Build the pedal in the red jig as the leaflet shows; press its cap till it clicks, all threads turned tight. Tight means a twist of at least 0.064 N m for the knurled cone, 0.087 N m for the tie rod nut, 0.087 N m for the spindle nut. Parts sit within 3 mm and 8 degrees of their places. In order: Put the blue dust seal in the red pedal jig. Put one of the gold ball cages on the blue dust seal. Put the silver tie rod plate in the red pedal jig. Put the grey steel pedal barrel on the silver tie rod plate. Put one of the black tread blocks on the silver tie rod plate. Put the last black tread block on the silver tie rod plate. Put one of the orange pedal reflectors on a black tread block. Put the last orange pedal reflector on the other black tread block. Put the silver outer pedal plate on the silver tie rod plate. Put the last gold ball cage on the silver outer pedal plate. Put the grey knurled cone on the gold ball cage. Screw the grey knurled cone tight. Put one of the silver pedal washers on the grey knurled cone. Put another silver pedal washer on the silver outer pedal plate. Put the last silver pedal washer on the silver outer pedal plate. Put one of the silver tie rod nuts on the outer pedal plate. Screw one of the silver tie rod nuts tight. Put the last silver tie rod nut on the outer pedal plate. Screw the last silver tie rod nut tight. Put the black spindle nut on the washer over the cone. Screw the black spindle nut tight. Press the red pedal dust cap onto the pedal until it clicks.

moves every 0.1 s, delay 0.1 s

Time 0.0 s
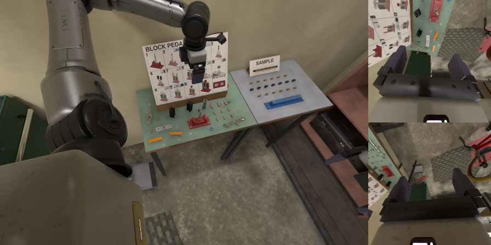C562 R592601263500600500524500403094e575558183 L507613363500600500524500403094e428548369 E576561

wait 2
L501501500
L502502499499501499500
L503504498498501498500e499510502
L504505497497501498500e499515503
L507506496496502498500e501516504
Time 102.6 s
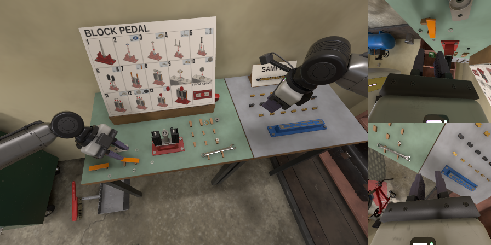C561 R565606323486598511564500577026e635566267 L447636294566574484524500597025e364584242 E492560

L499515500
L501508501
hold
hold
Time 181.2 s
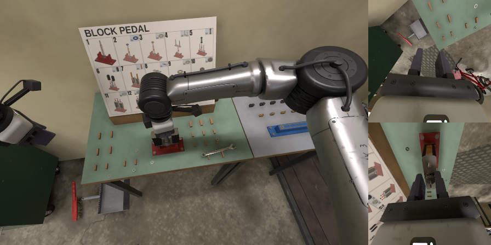C561 R483621308500600500527500404024e563561304 L402606298509598515584500446031e355569222 E492560

R500500500500476500500
R500499500500455500500
R500499500500444500500
R500499500500442500500e501500500
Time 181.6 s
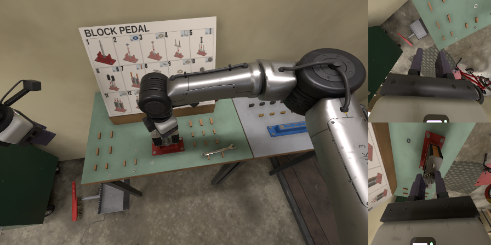C561 R483621308500600500565500424024e563562304 L402606298509598515584500446031e355569222 E492560

R500500500500441500500
R500501500500441500500
R500501500500441500500
R500500500500441500500e500501500
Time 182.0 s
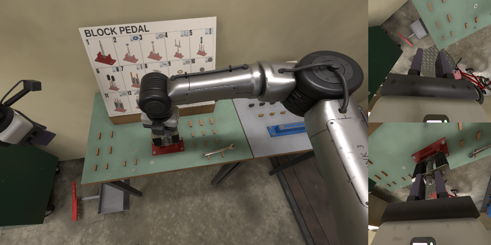C561 R483621308500600500600500498024e564564304 L402606298509598515584500446031e355569222 E492560

R500499500500442500500
R500500500501442500500
R500501500501441500500
R500500500500441499500e500499500
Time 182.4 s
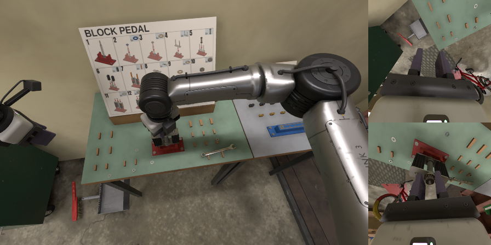C561 R483621308499600500568500574024e564565304 L402606298509598515584500446031e355569222 E492560

R500500500500442499500
R499500500500442500500
R500501500500441500500
R500500500500441500500e500500500
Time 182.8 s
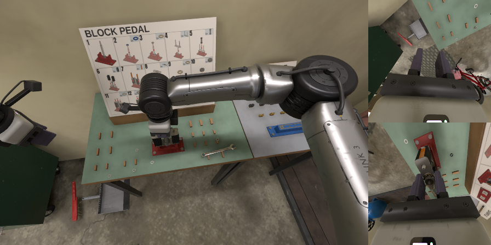C561 R482621308500600500490500599024e564566304 L402606298509598515584500446031e355569222 E492560

R500500500500441500500
R500499500501442500500
R500500500500441500500
R500500500500441500500e500500500
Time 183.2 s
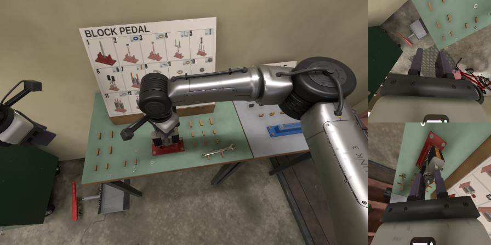C561 R483621308500600500419500558024e564567304 L402606298509598515584500446031e355570222 E492560

R500501500500442500500
R500501500500442500500
R500500500500441500500e501502500
R500499500500441500500
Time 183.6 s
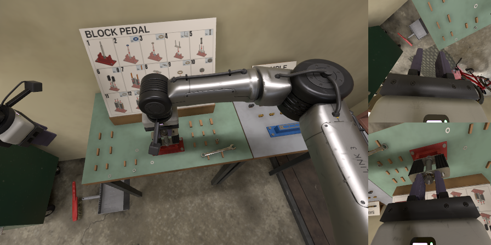C561 R483622308500600500402500478024e564568304 L402607298509598515584500446031e355570222 E492560

R500500500501441500500
R500500500500445500490e499499500
R500500500500465500500
R500501499
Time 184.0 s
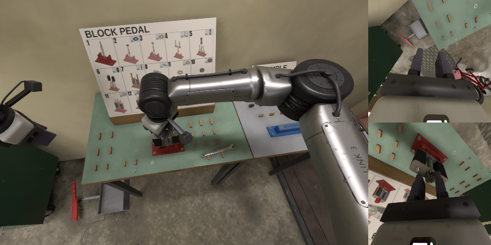C561 R483621308500600500448500415024e564568304 L402606298509598515584500446031e355570222 E492560

R500501499500498500500
hold
hold
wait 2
R500500500500524500500
